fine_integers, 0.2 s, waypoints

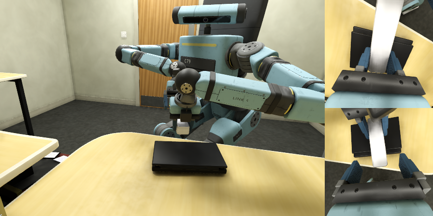R 435 261 151, 35 60 -72, 87 -50 0, 94. L 490 355 120, -17 -29 -94, -87 50 0, 42. Camera 865 817 387, -50 -80 -33, -85 53 3
43526,26115,15139,-22574,-13080,-9131,9400,49012,35521,11965,14135,-24502,2457,4160

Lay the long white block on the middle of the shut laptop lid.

44580,27814,13639,-22563,-13073,-9145,5400,48999,35519,12020,14136,-24486,2475,3163
